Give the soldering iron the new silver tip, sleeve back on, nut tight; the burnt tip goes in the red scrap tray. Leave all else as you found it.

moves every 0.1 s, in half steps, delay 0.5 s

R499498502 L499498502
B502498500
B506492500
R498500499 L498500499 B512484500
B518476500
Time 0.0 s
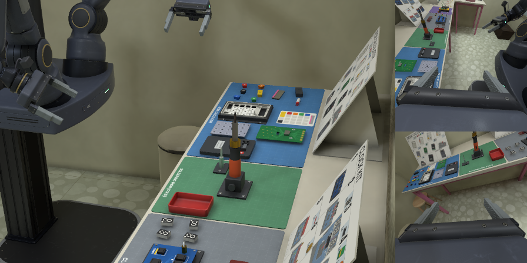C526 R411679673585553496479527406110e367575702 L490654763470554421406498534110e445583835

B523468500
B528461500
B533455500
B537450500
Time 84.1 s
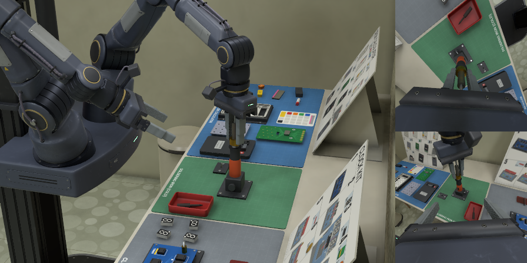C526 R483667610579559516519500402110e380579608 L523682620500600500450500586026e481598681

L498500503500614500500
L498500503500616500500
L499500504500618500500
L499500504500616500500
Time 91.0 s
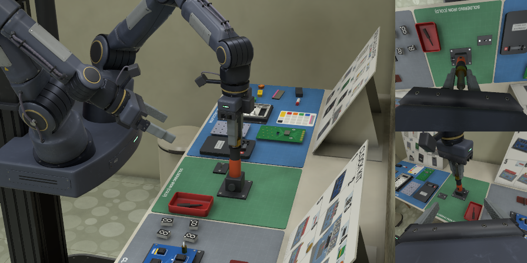C526 R483667610579559516519500402110e380579608 L523682620501600500553500585026e487600686

L499498504500616500500
L499498504501618498500
L499498504501616498500e525520513
L500498503500616500500
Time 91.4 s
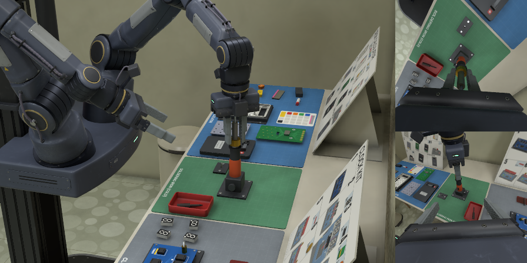C526 R483667610579559516519500402110e380579608 L523682620500600499598500518026e492602689

L500498503500614500500
L500498503500616500500
L500498503500614500500
L500498503498614499510
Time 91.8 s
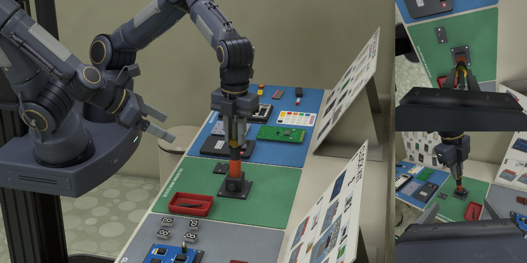C526 R483667610579559516519500402110e380579608 L523682620500600500579500439026e496605691

L500498503498596499508
L500498503500572500500
L500498503500540500500
L499498502
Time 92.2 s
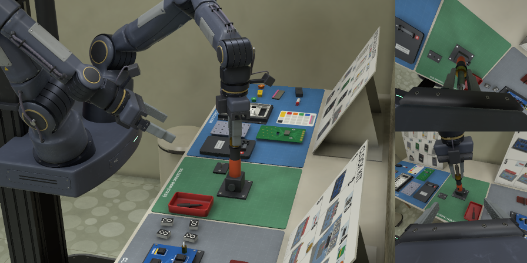C526 R483667610579559516519500402110e380579608 L523682620500600500499500400026e501610694

hold
hold
hold
hold
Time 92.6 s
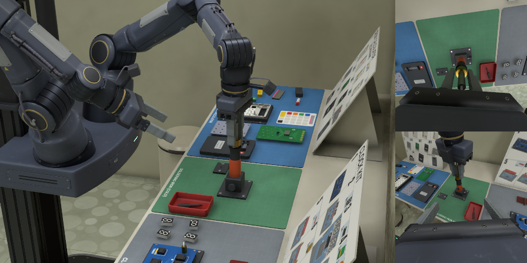C526 R483667610579559516519500402110e380579608 L523682620500600500448500414034e503612695

L499498502500476500500
L499498502500448500500
L499498502500418500500
L498498503500396500500
L499498502500388500500e487486494
L499498502500384500500
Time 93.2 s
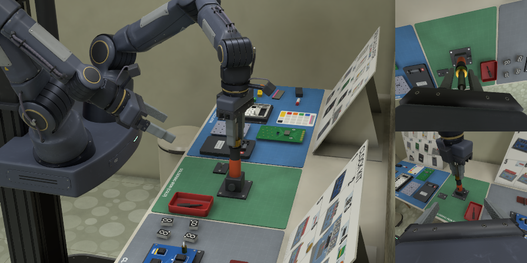C526 R483667610579559516519500402110e380579608 L523682620500600500448500415034e503612695

L499500502500382500500
L498498503500384500500
L498496503500382500500
L499498502500384500500
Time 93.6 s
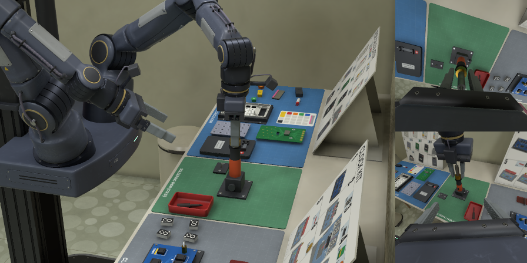C526 R483667610579559516519500402110e380578608 L523682620500600500508500400034e500608694

L499498502500384500500
L499498502500386500500
L499498502500384500500
L499498502500384500500
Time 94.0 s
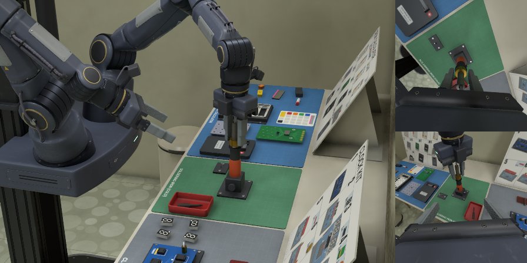C526 R483667610579559516519500402110e380578608 L523682620500600500573500432034e497606692

L498498503500382500500e484492489
L499498504500382500500
L500498503500384500500
L499498502500384500500
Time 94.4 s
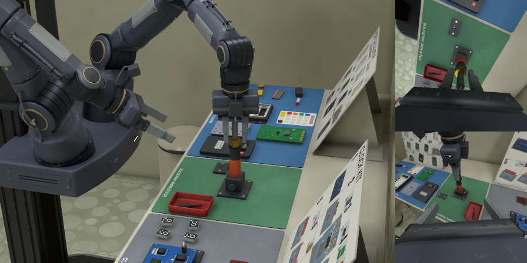C526 R483667610579559516519500402110e380578608 L523682620500600500598500518034e492602689

L497498500500384500500
L499498502500386500500
L499498502498382499500
L498500503498382499500
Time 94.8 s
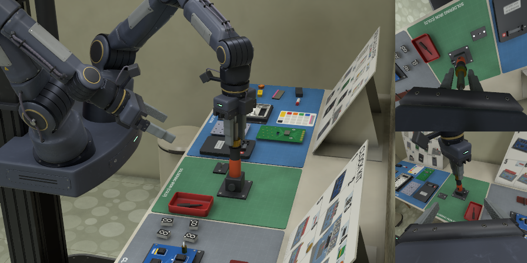C526 R483667610579559516519500402110e380578608 L523682620500600500552500585034e488600686

L498498503500384500500
L499498502500384500500
L499498502500384500500
L500498503500390500466
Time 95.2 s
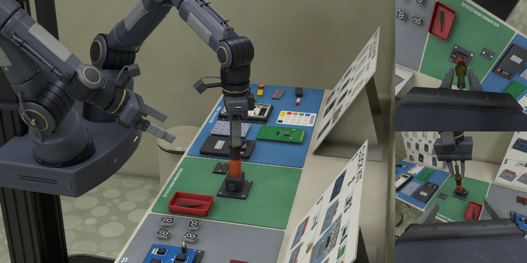C526 R483667610579559516519500402110e380578608 L523682620500600500472500596034e483598682

L500498503500408500500
L499498502498432499500
L499498502498462499500
L500498503500490500500
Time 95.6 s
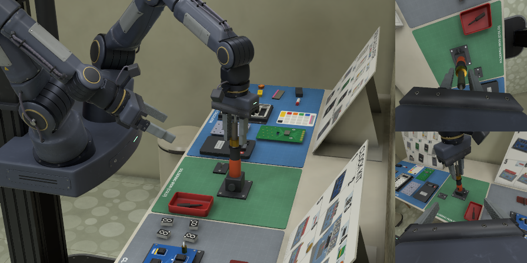C526 R483667610579559516519500402110e380578608 L523682620500600500415500552034e479598679

L500498503500522500500
L500498503500552497500
L500500503498582499500
L500500503500602500500
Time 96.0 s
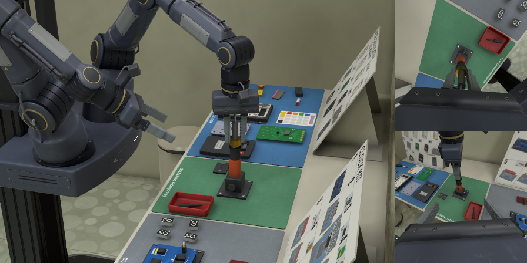C526 R483667610579559516519500402110e380578608 L523682620500600500401500484026e474597676

L500500503500612500500
L500500503500616500500
L500500503498616499500
L499500502498616499500
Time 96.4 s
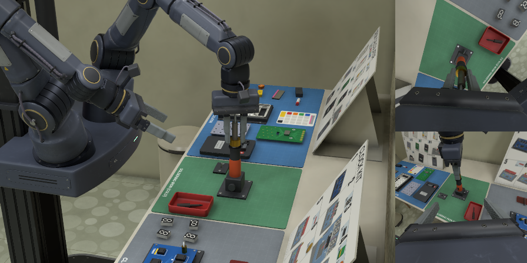C526 R483667610579559516519500402110e380578608 L523682620500600500400500507026e476597677

L499500502500616500500e530508523
L499500502500616500500
L499500502500614500500
L500500503500618500500
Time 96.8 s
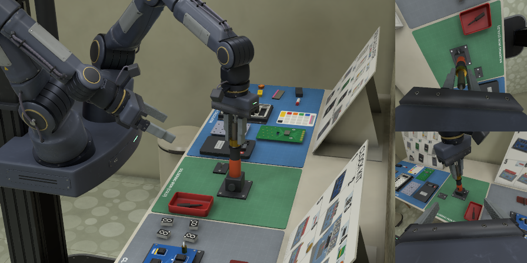C526 R483667610579559516519500402110e380578608 L523682620500600500428500569026e480598680

L500500503500618500500
L499498504500618500500
L499498504500616500500
L499500504500616500500
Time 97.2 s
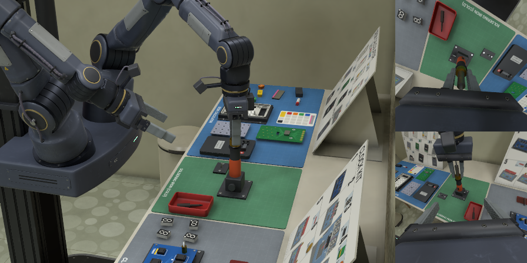C526 R483667610579559516519500402110e380578608 L523682620500600500513500599026e486599685

L499498504500616500500
L500498503500616500500
L500498503500614500500
L500498503500616500500
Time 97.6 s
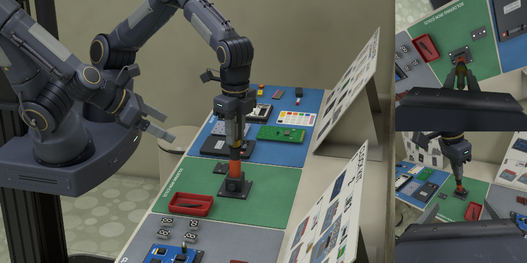C526 R483667610579559516519500402110e380578608 L523682620500600500583500556026e491602688

L500498503500616500500
L500498503500616500500
L500498503500614500500
L500498503500618500500e522522513
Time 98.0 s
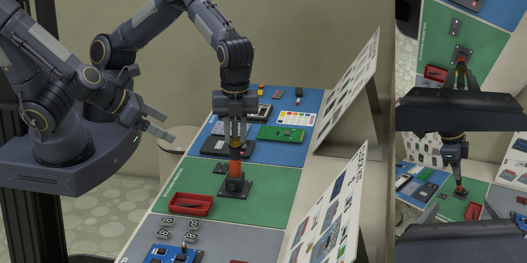C526 R483667610579559516519500402110e380578608 L523682620500600500597500477026e495604691

L500498503498616499500
L500498503498612499510
L500498503498596499508
L500498503500572500500
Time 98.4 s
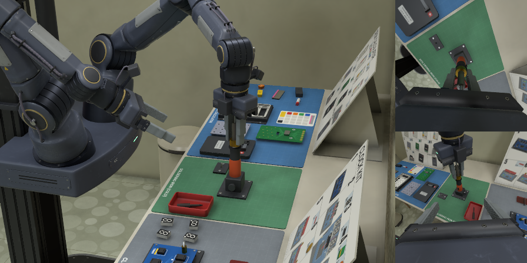C526 R483667610579559516519500402110e380578608 L523682620500600500548500413026e499607693

L500498503500538500500
hold
hold
hold
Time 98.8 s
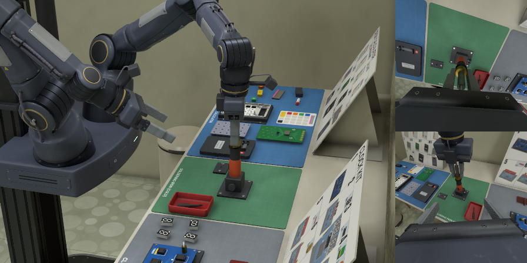C526 R483667610579559516519500402110e380578608 L523682620500600500469500405026e503611695

hold
hold
L499500502498476499500
L499500502500448500500
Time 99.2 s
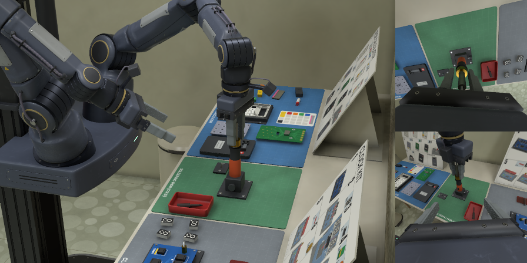C526 R483667610579559516519500402110e380578608 L524682620500600500448500415034e503612695

L499498502500418500500
L499498502500398500500
L498498503500388500500
L498498503500386500500e486488492
L499498502500384500500
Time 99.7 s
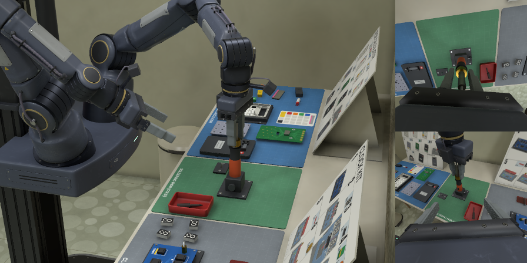C526 R483667610579559516519500402110e380578608 L523682620500600500464500407034e503611695

L499498502500382500500
L499496502500386500500
L498498503500386500500
L499498502500384500500
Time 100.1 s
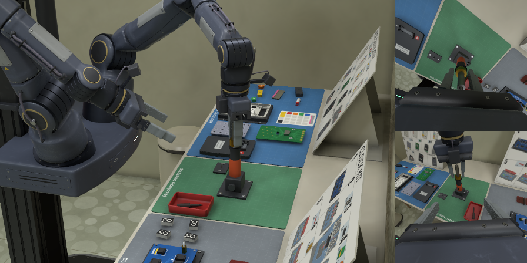C526 R483667610579559516519500402110e380578608 L523682620500600500529500404034e500608694

L497498500500384500500
L499498502500382500500
L498498503500384500500
L499498502500386500500
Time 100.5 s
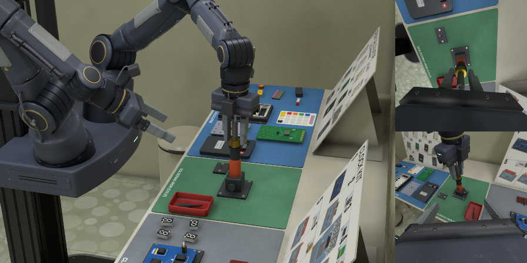C526 R483667610579559516519500402110e380579608 L523682620500600500594500467034e495604691

L499498502500386500500e484492489
L499498502500384500500
L499498504500384500500
L499498502500384500500
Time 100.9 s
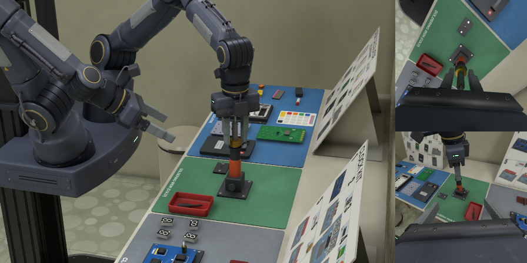C526 R483667610579559516519500402110e380579608 L523682620500600500587500548034e491602688

L499498502498384499500
L499500502500382500500
L498498503500382500500
L498498503500384500500
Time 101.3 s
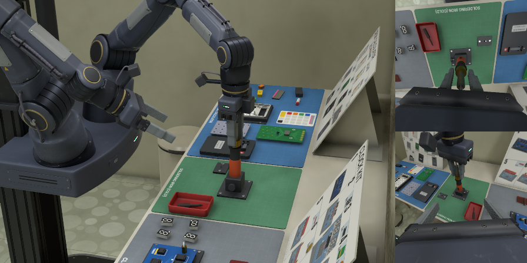C526 R483667610579559516519500402110e380579608 L523682620500600500524500597034e487600685

L499498502498384499500
L500500503500386500500
L499498502500388500466
L499498502500406500500
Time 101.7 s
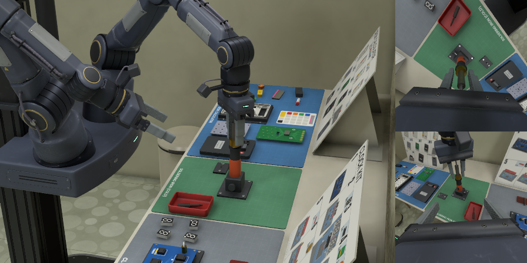C526 R483667610579559516519500402110e380579608 L523682620500600500453500588034e483598682

L498498503500430500500
L499498504500462500500
L500498503498490499500
L500498503500522497500
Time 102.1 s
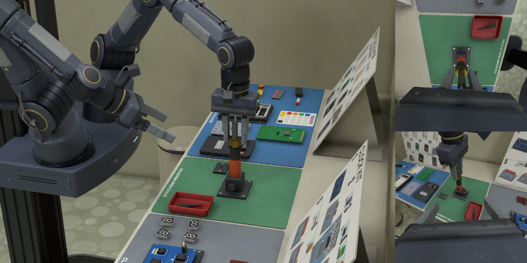C526 R483667610579559516519500402110e380579608 L523682620500600500401500515034e476598677

L500498503501550498500
L500498503500582500500
L500498503500604500500
L500498503498612499500
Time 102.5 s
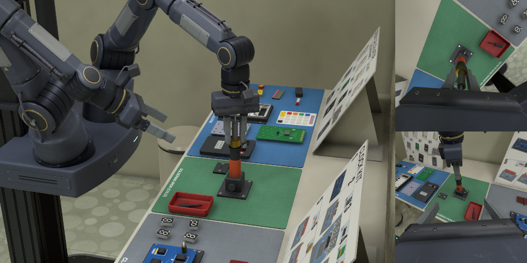C526 R483667610579559516519500402110e380579608 L523682620499600500402499482026e474598676

L500498503498614499500
L499498502500618500500
L499498502500614500500e531506522
L499498502500616500500
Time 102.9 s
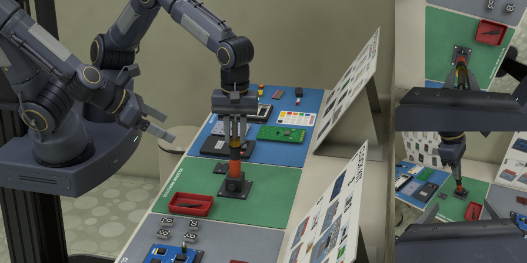C526 R483667610579559516519500402110e380579608 L523682620500600500406500535025e477598678

L500498503500618500500
L500498503500616500500
L500498503500616500500
L500498503500618500500
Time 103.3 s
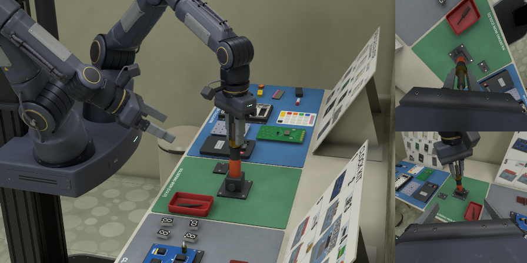C526 R483667610579559516519500402110e380579608 L523682620500600500452500588025e481598681

L499498504500618500500
L499498504500618500500
L499498504500616500500
L499498504500616500500
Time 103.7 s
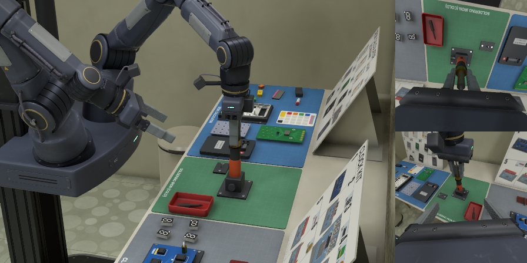C526 R483667610579559516519500402110e380578608 L523682620500600500542500591025e488600686

L500498503500616500500
L500498503500618500500
L500498503500616500500
L500498503500616500500
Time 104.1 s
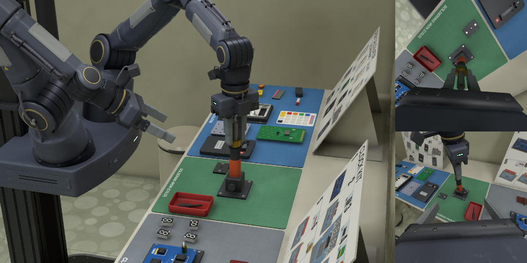C526 R483667610579559516519500402110e380578608 L523682620500600500596500529025e492602689

L500498503500616500500
L500498503500614500500e522522513
L500498503500618500500
L500498503500616500500
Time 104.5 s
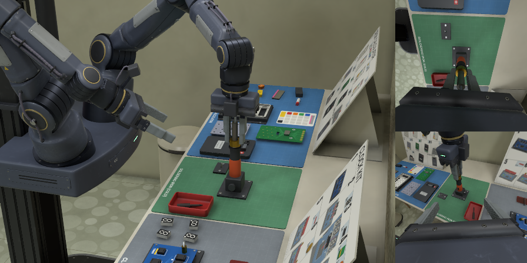C526 R483667610579559516519500402110e380578608 L523682620500600500590500457025e495604691

L500498503498612499510
L500498503498596499508
L500498503500572500500
L498500503500540500500
